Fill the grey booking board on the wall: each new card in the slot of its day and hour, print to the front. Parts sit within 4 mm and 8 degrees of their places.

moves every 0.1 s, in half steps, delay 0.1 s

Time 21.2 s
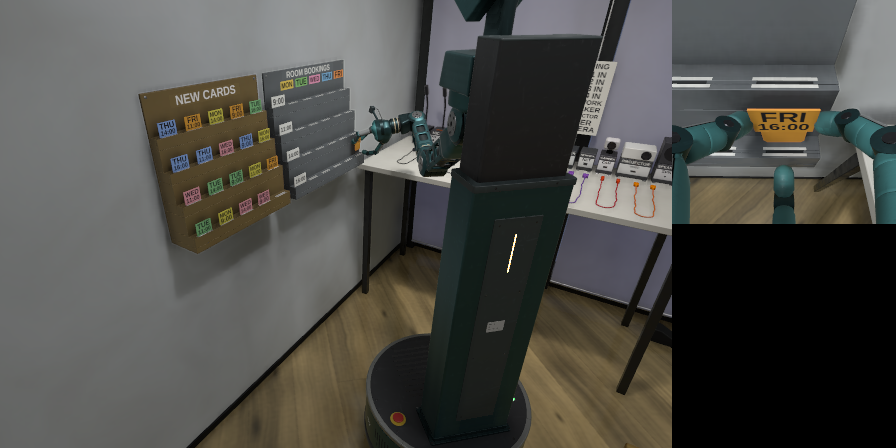C528 R530623651432557546572541556055t500463652i532518652m471517652e586617571

hold
hold
R502506499
R505514497
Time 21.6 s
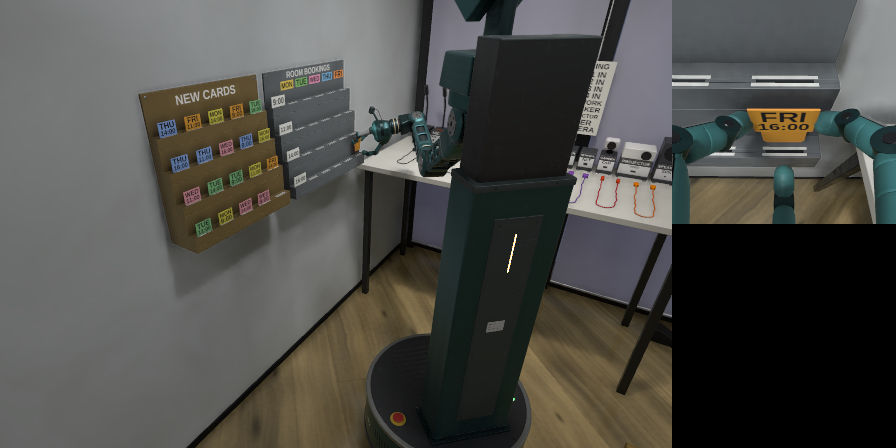C528 R530624650432557546572541556055t500463652i532518652m471517652e586617571

R505518497
R505516497
hold
hold
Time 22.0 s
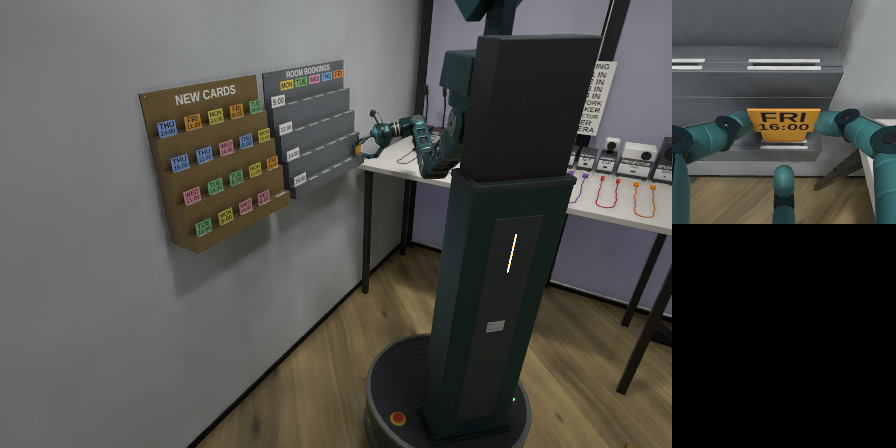C528 R531627650432557546572541556055t500463652i532518652m471517652e586619570

hold
R500502500
R500504500
R500512500
R500518500
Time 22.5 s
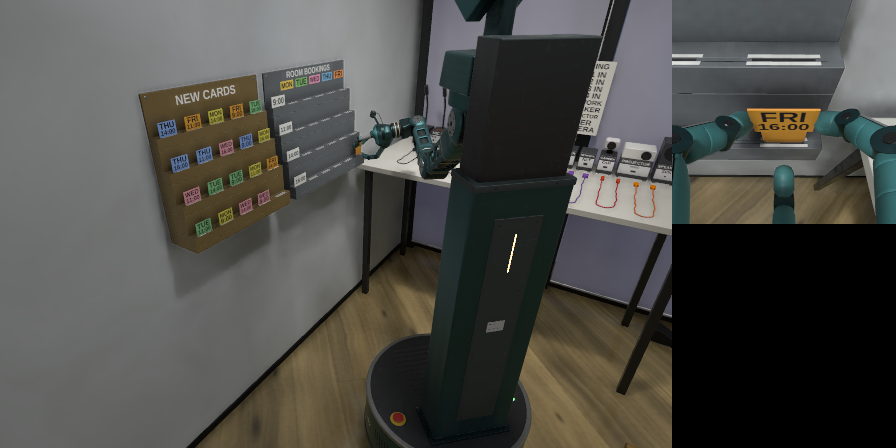C528 R531628650432557546572541556055t500463652i532518652m471517652e586619570

R500526500
R500528500
R500526500
R500522500
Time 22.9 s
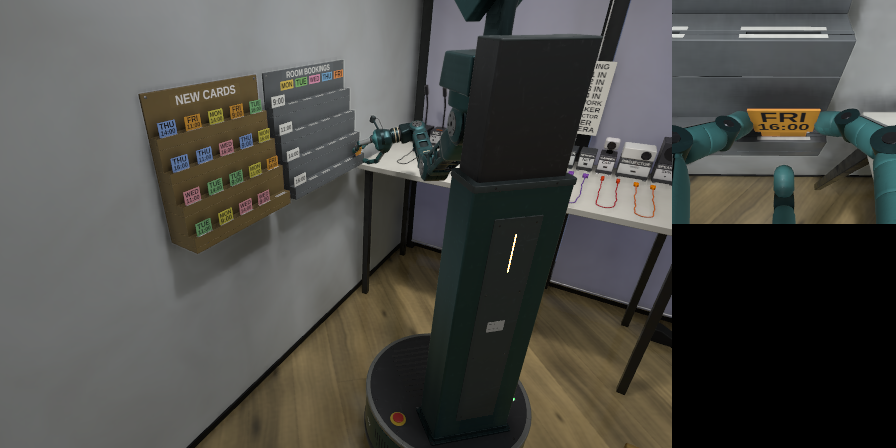C528 R531633650432557546572541556055t500463652i532518652m471517652e586620569

R500514500
hold
hold
R501500498t500501500i498499500
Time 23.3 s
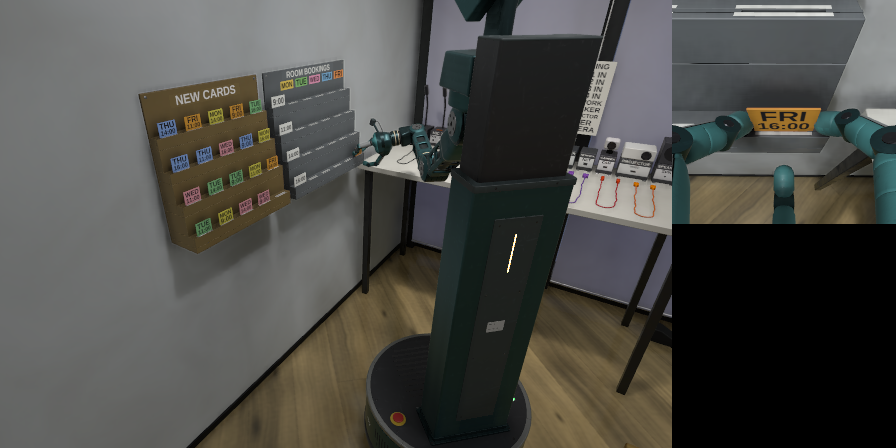C528 R531635650432557546572541556055t500463652i532518652m471517652e586621568

R503500497t500500501i499500500
R510498493t500499500i501501500m499501500
R517496486t500498500i502501500m498501500
R521492477t500497499m497502500
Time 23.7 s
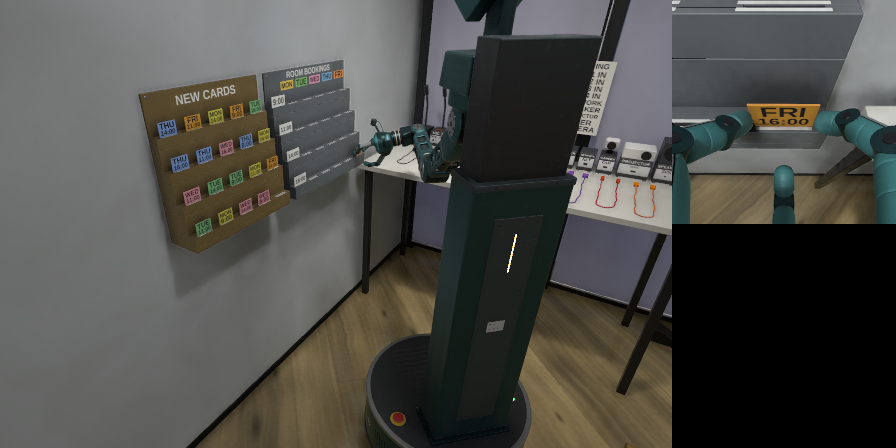C528 R532635649432557546572541556056t500462653i532519652m470517652e587622568

R522488467t500496500i504502500m494504500
R504488449
R480488434t500498500m496503501
R453486424
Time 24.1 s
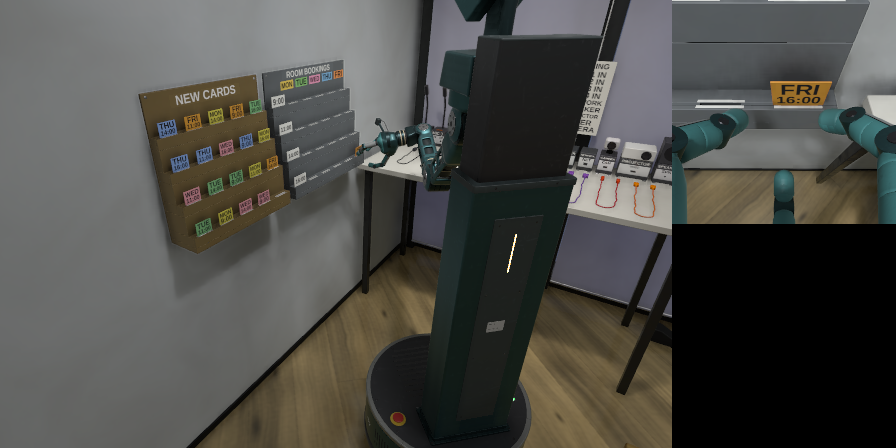C528 R535633641432557546572541556065t500458652i536521652m465520652e589627563

R441482418
R433480416
R433480414
R433480416
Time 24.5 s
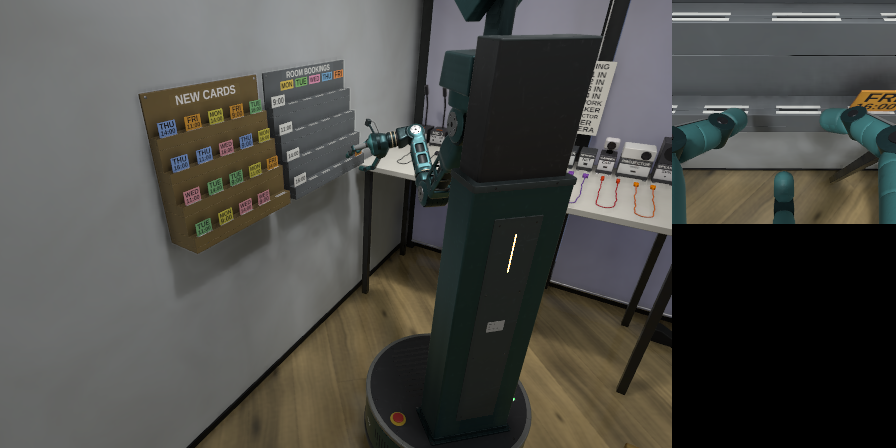C528 R523629624432558546573541556068t500458652i536521652m463521653e584636552

R433480414
R433480416
R433480416
R435480416
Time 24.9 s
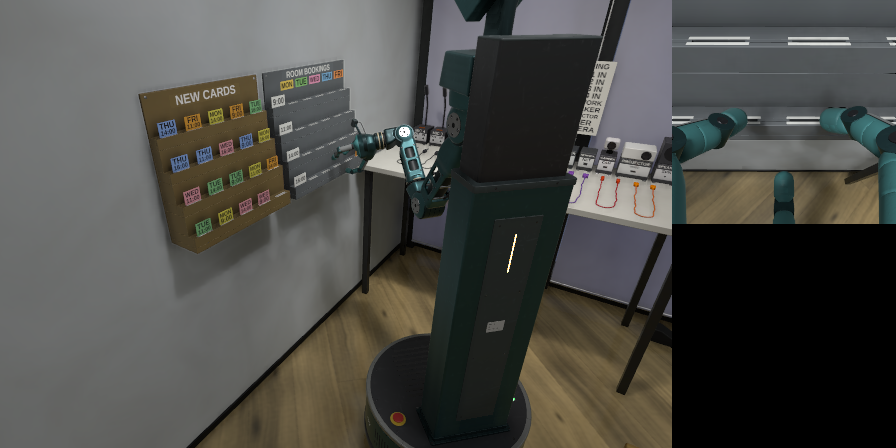C528 R509625606432557546573541556068t500458652i536521652m463521653e578642542

R435482415
R433480414
R433480416
R433480416
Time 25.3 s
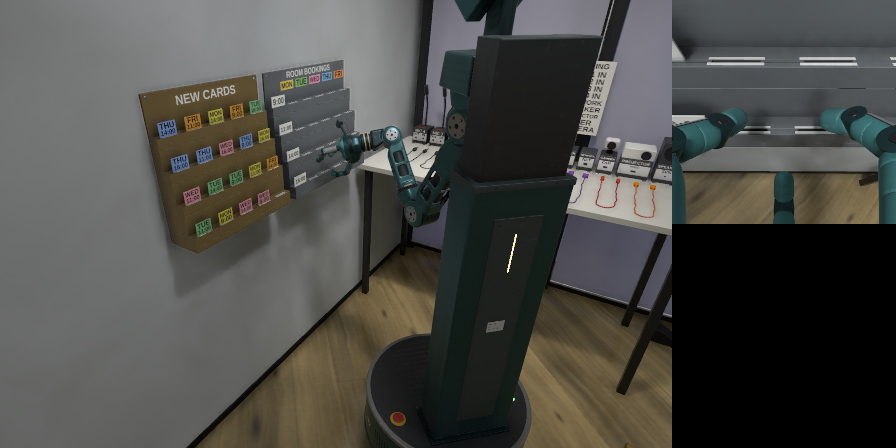C528 R496621588432557546572541556068t500458652i536521652m463521653e572644534

R435482416
R435480415
R435480415
R433480416
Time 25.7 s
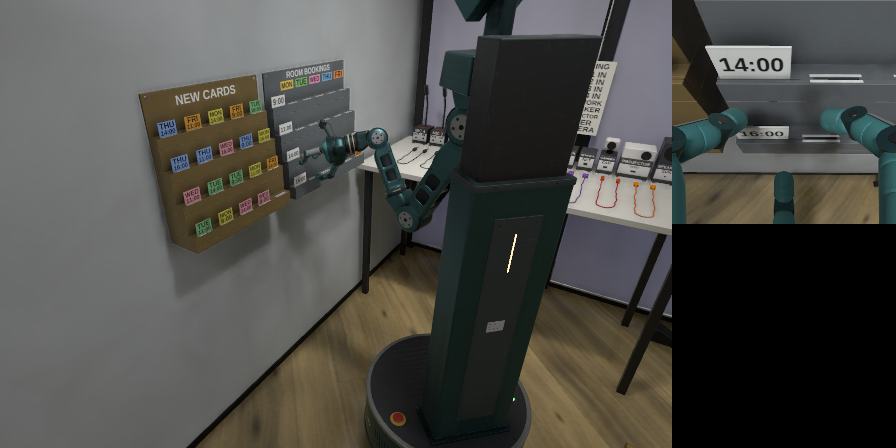C528 R482617571432557546572541556068t500458652i536521652m463521653e564645528

R434480418
R436480425
R440482435
R446488455
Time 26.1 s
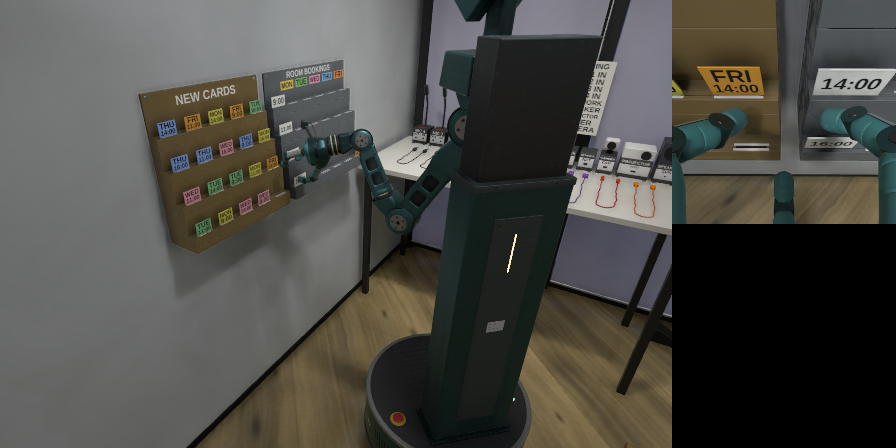C528 R469613554432557546572541556068t500458652i536521652m463521653e555643521

R452496478
R459504498
R468506509
R478506512
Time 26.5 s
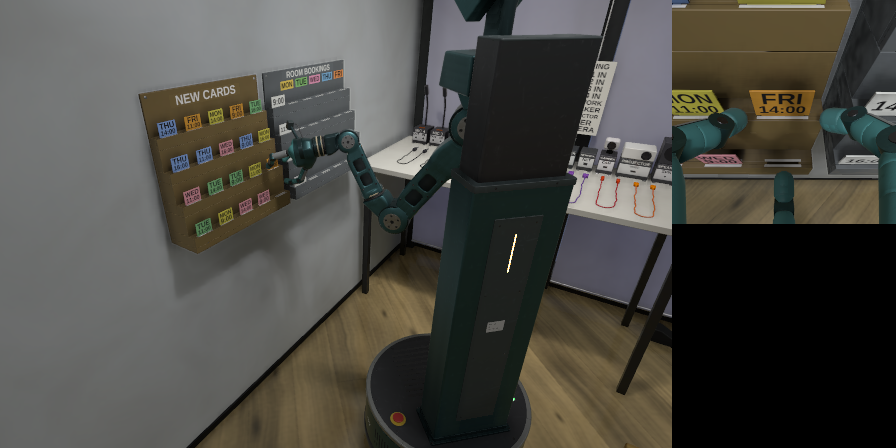C528 R460613550432557546572541556068t500458652i536521652m463521653e548640519

R485502510
R490502507
hold
hold
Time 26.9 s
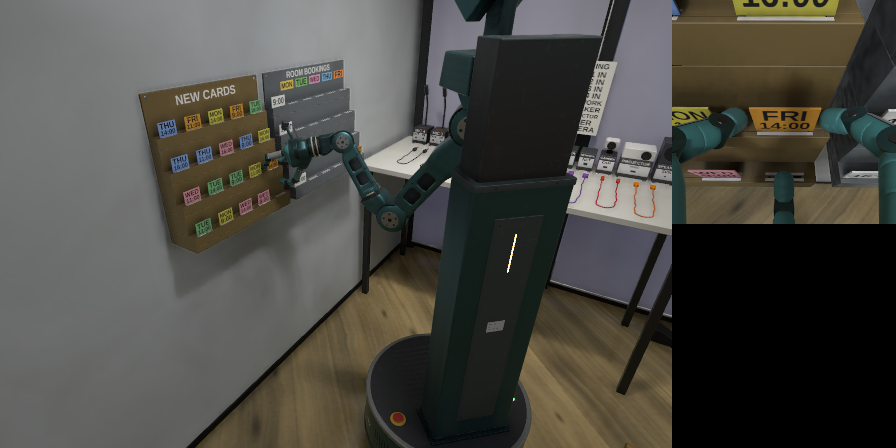C528 R457613552432557546572541556068t500458652i536521652m463521653e547639519

hold
Rt500505500i496497500m505497500
hold
R499500502
Rt500501500i499499500m501499500
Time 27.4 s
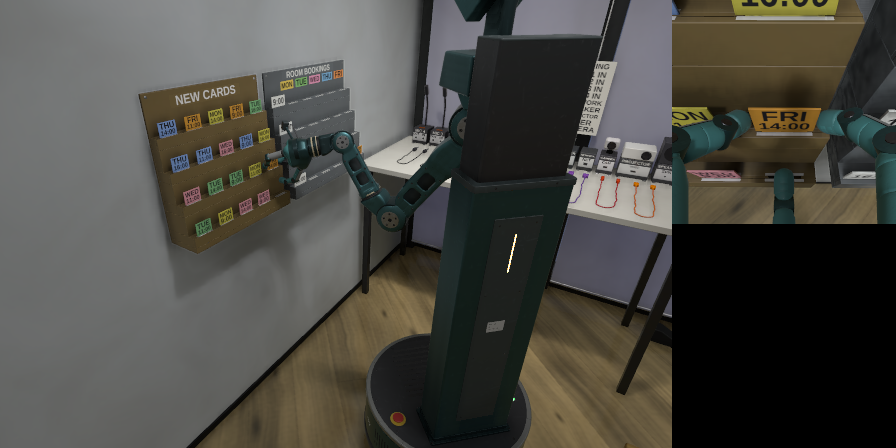C528 R457613552432557546572541556060t500462652i533519652m467519653e547639520

Rt500502499i497498499m503498499
hold
R502496501
R502488501t500502500
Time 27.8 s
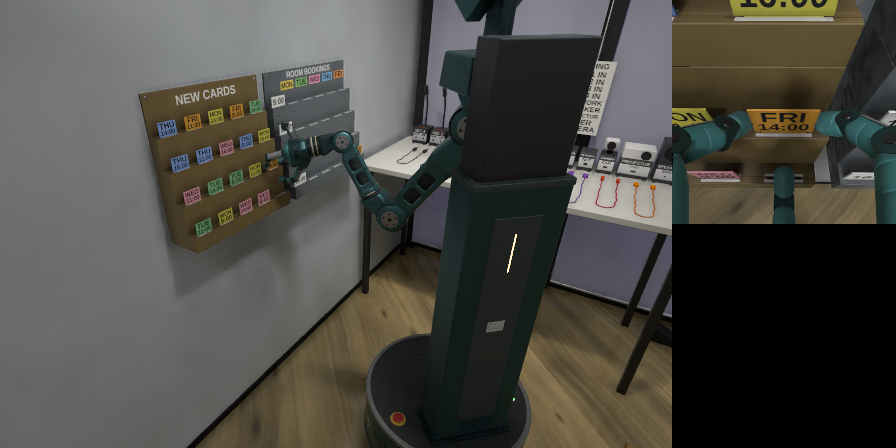C528 R456613552432557546572541556056t500463652i532518652m470517652e547639520

R500476500
R500464500
R501456498
R503450497
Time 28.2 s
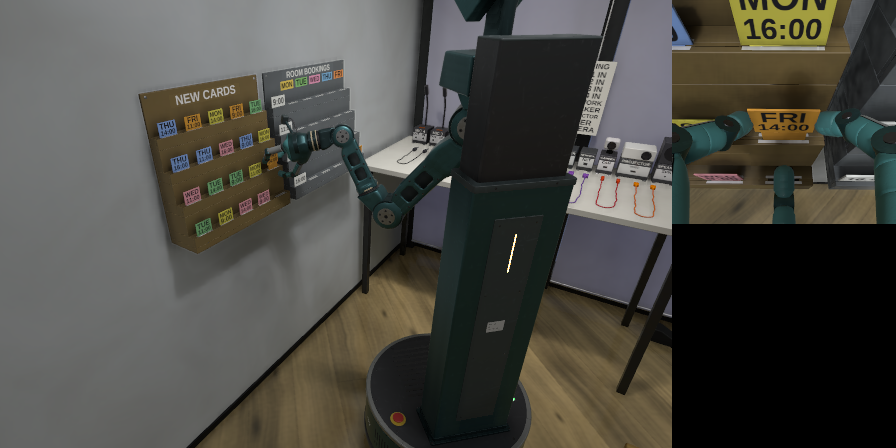C528 R457608552432557546572541556055t500463652i532518652m470517652e544637521

R513454500
R523466507
R539480524
R556492545
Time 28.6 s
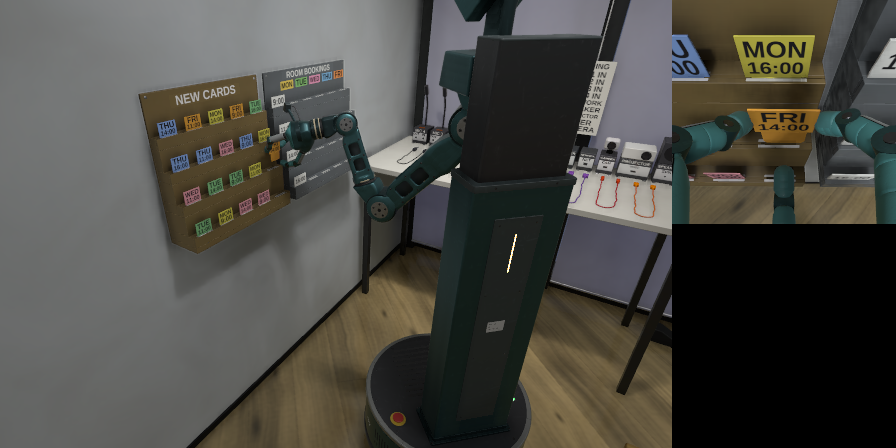C528 R460600553432557546572541556055t500463652i532518652m471517652e540633524

R567498563
R569500576
R565500584
R563502585
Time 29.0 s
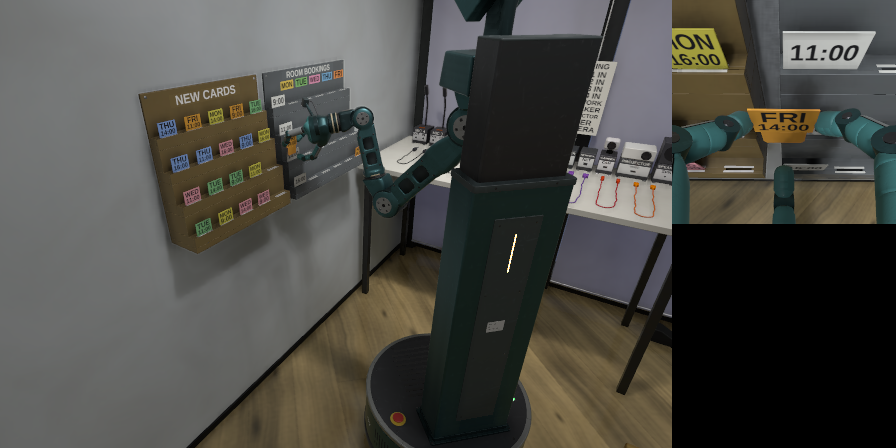C528 R473599567432557546572541556055t500463652i532518652m471517652e546634532

R560502586
R560500586
R560500586
R560500586
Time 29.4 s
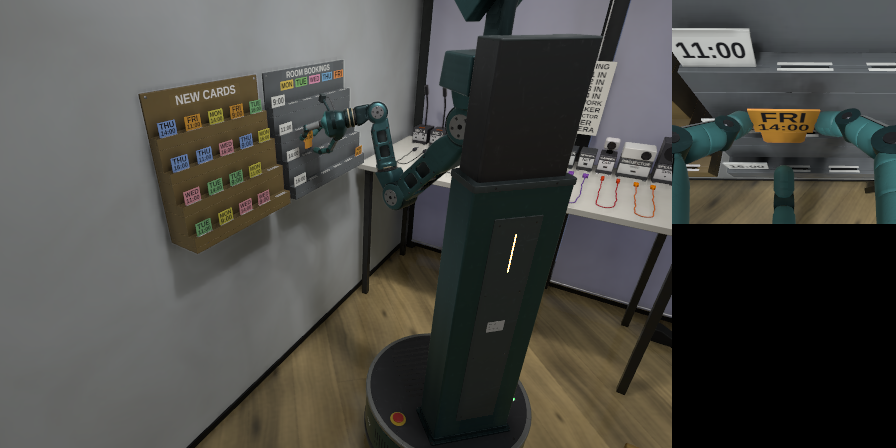C528 R485599584432557546572541556055t500463652i532518652m471517652e555633543

R560500586
R560500588
R562500589
R560500586
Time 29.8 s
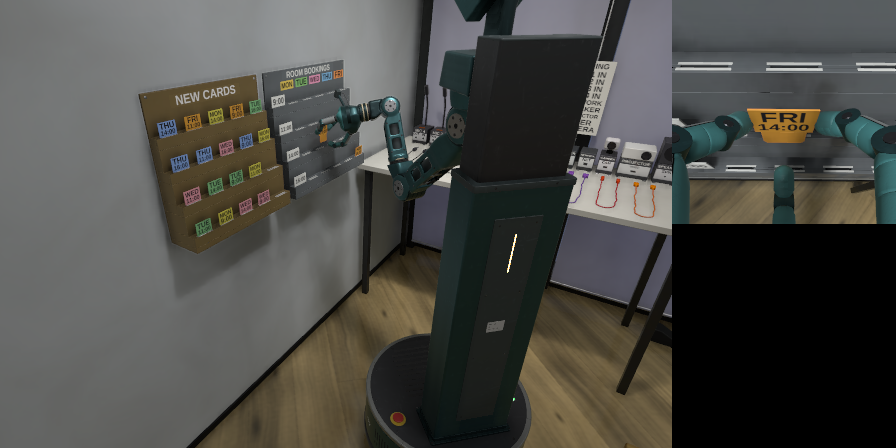C528 R498600603432557546572541556055t500463652i532518652m471517652e564630553

R560500586
R560500586
R560500586
R558500586
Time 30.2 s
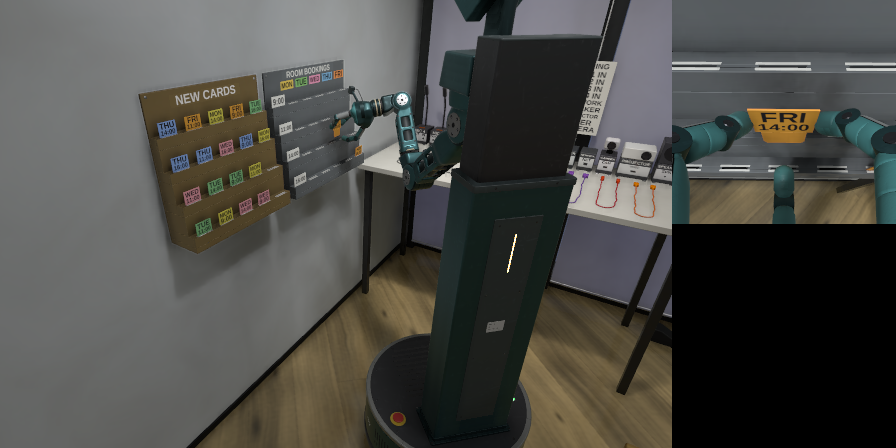C528 R510600621432557546572541556055t500463652i532518652m471517652e572625562

R557500590
R554498593
R547500591
R536502583
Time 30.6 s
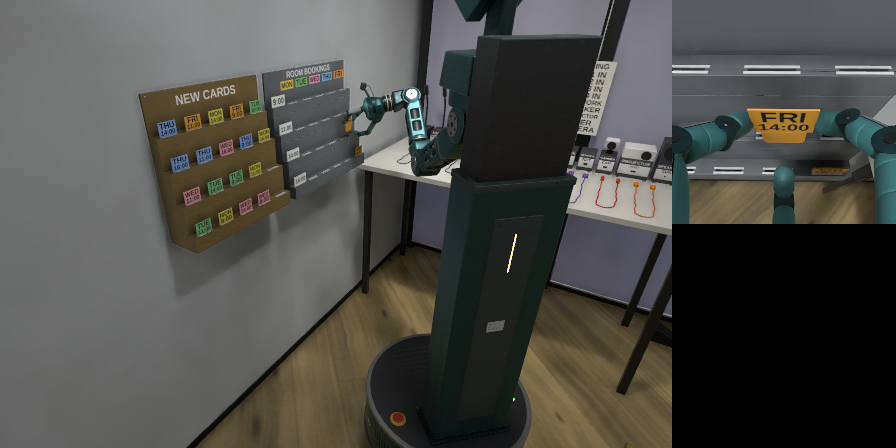C528 R521599639432557545572541556055t500463652i532518652m471517652e580617571

R524508567
R513510548
R506510531
R501508517
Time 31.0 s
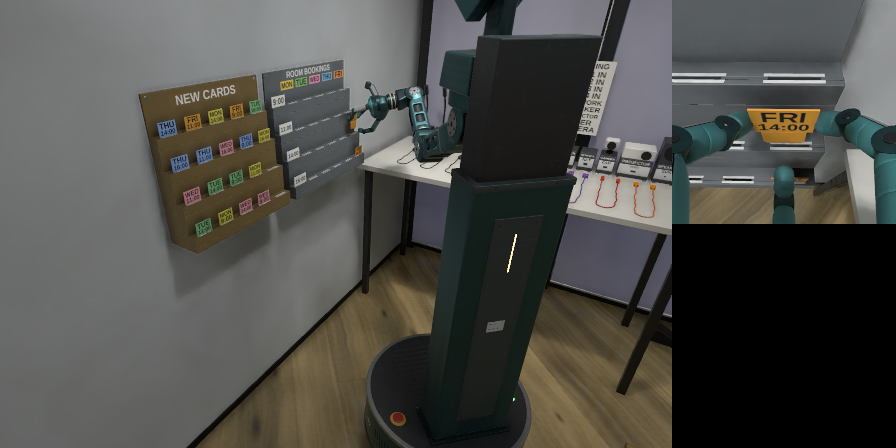C528 R526601652432557545572541556055t500463652i532518652m471517652e583607577

hold
R499504502
hold
hold
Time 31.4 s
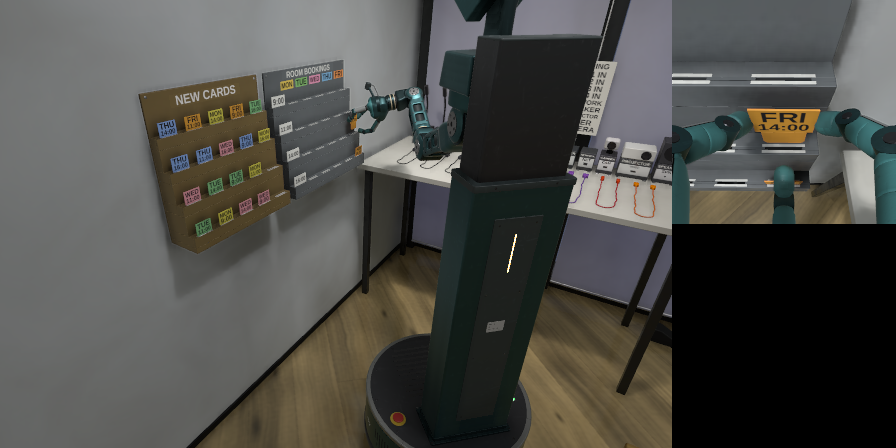C528 R526602654432557546572541556055t500463652i532518652m471517652e583605578

hold
R499516498
R499528498
R499532498
R500526500
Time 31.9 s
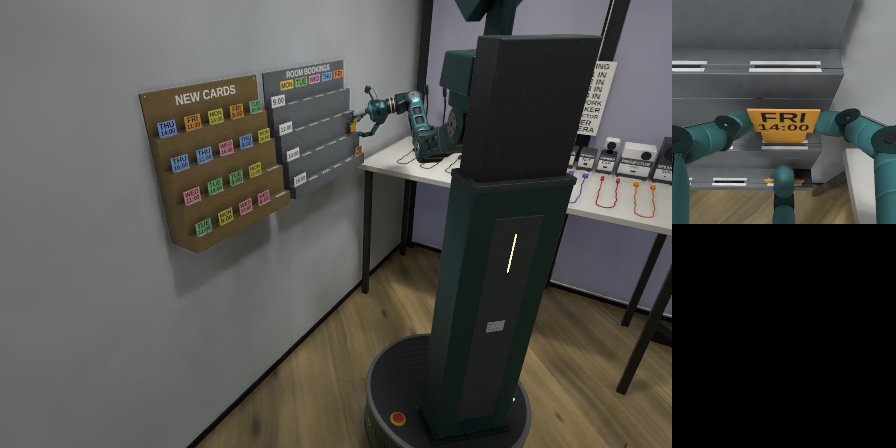C528 R525606653432557546572541556055t500463652i532518652m471517652e583607577

R500528500
R502528501
R500526500
R500522500
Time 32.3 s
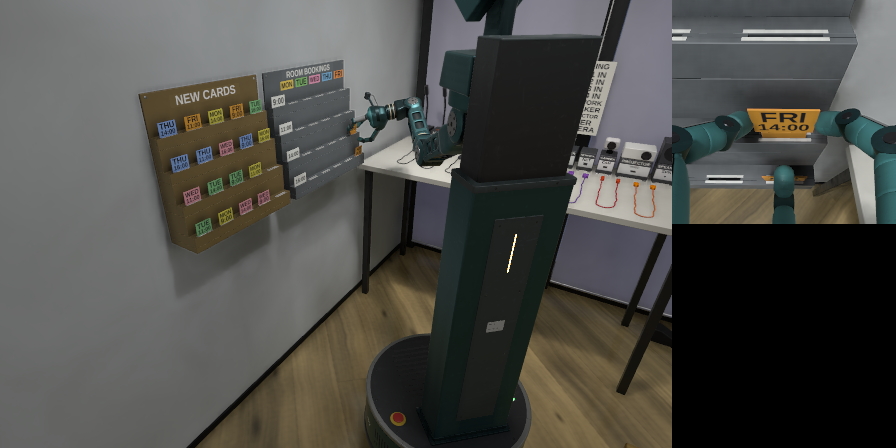C528 R526611653432557546572541556055t500463652i532518652m471517652e583610576

R500514500
hold
hold
Rt500501500i499499500
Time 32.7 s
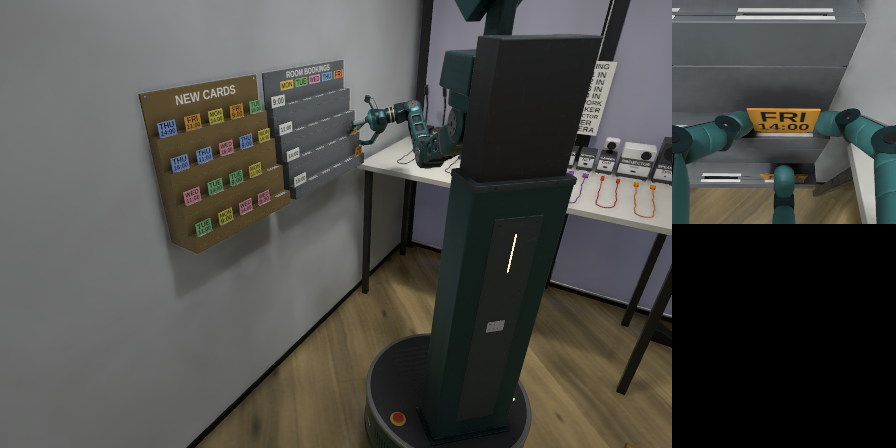C528 R526614653432557546572541556055t500463652i532518652m471517652e583611575

R502500499t500501500i500500501
R510498493t500499500i501501500m499501500
R518496487t500498500i501501500m498501500
R524492476t500497500i502501499m497502500
R521490464t500496500i504502500m494503500
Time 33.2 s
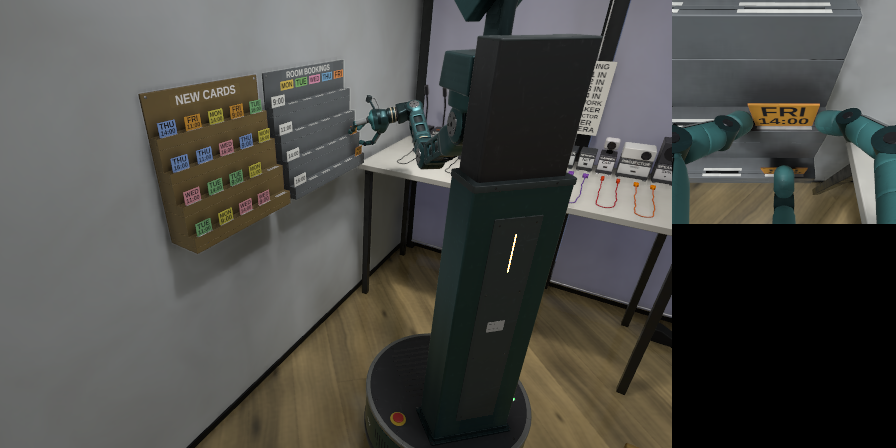C528 R528613652432557546572541556057t500462652i533519652m470517652e584612574

R502488449
R479488436
R454486422t500499500m498501500
R441484418
